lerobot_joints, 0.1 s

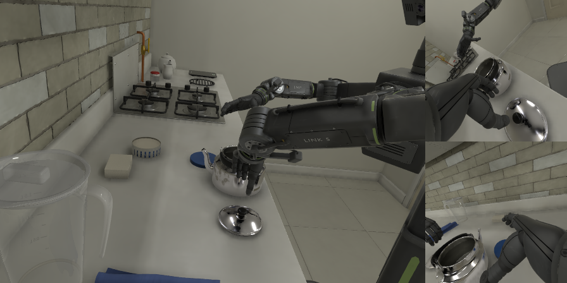R joints 74 13 -81 87 -78 32 -149, 459 198 1059, -51 64 -57, 73 67 10, 81, tips 13 -31 89, 18 110 90, 3 111 90, -11 111 88, -26 105 70. L joints 59 126 -81 121 139 -51 -79, 255 442 1005, 2 -2 -100, -62 79 -2, 47, tips 12 -10 104, 18 -69 105, 3 -69 105, -11 -69 102, -23 -71 92. Torso joints 748. Camera -47 971 1366, 58 -71 -40, -74 -67 12
{"right_j1.pos": 73.9, "right_j2.pos": 13.5, "right_j3.pos": -81.0, "right_j4.pos": 87.3, "right_j5.pos": -77.5, "right_j6.pos": 31.7, "right_j7.pos": -148.8, "right_grip.pos": 100, "right_thumb_x.pos": 12.5, "right_thumb_y.pos": -31.5, "right_thumb_z.pos": 88.7, "right_index_x.pos": 17.8, "right_index_y.pos": 110.3, "right_index_z.pos": 89.8, "right_middle_x.pos": 3.4, "right_middle_y.pos": 110.6, "right_middle_z.pos": 90.5, "right_ring_x.pos": -10.7, "right_ring_y.pos": 111.1, "right_ring_z.pos": 87.6, "right_little_x.pos": -26.3, "right_little_y.pos": 105.1, "right_little_z.pos": 69.7, "left_j1.pos": 59.0, "left_j2.pos": 126.3, "left_j3.pos": -81.3, "left_j4.pos": 121.4, "left_j5.pos": 138.7, "left_j6.pos": -51.3, "left_j7.pos": -79.3, "left_grip.pos": 58, "left_thumb_x.pos": 12.4, "left_thumb_y.pos": -9.5, "left_thumb_z.pos": 104.3, "left_index_x.pos": 17.8, "left_index_y.pos": -69.1, "left_index_z.pos": 104.8, "left_middle_x.pos": 3.5, "left_middle_y.pos": -68.8, "left_middle_z.pos": 104.9, "left_ring_x.pos": -11.0, "left_ring_y.pos": -69.1, "left_ring_z.pos": 102.0, "left_little_x.pos": -22.9, "left_little_y.pos": -71.1, "left_little_z.pos": 91.9, "t1.pos": 748.1}

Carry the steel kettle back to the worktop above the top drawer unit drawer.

{"right_j1.pos": 74.0, "right_j2.pos": 13.4, "right_j3.pos": -81.0, "right_j4.pos": 87.2, "right_j5.pos": -77.5, "right_j6.pos": 31.7, "right_j7.pos": -148.7, "right_grip.pos": 100, "right_thumb_x.pos": 12.8, "right_thumb_y.pos": -31.6, "right_thumb_z.pos": 88.6, "right_index_x.pos": 17.7, "right_index_y.pos": 109.4, "right_index_z.pos": 89.7, "right_middle_x.pos": 3.3, "right_middle_y.pos": 110.6, "right_middle_z.pos": 90.5, "right_ring_x.pos": -10.6, "right_ring_y.pos": 111.2, "right_ring_z.pos": 87.5, "right_little_x.pos": -26.3, "right_little_y.pos": 105.1, "right_little_z.pos": 69.6, "left_j1.pos": 60.5, "left_j2.pos": 123.3, "left_j3.pos": -76.9, "left_j4.pos": 123.4, "left_j5.pos": 141.9, "left_j6.pos": -50.4, "left_j7.pos": -75.1, "left_grip.pos": 58, "left_thumb_x.pos": 12.6, "left_thumb_y.pos": -9.3, "left_thumb_z.pos": 104.2, "left_index_x.pos": 17.8, "left_index_y.pos": -69.3, "left_index_z.pos": 104.8, "left_middle_x.pos": 3.7, "left_middle_y.pos": -68.6, "left_middle_z.pos": 104.6, "left_ring_x.pos": -11.0, "left_ring_y.pos": -69.3, "left_ring_z.pos": 102.0, "left_little_x.pos": -22.9, "left_little_y.pos": -71.3, "left_little_z.pos": 91.9, "t1.pos": 747.8}
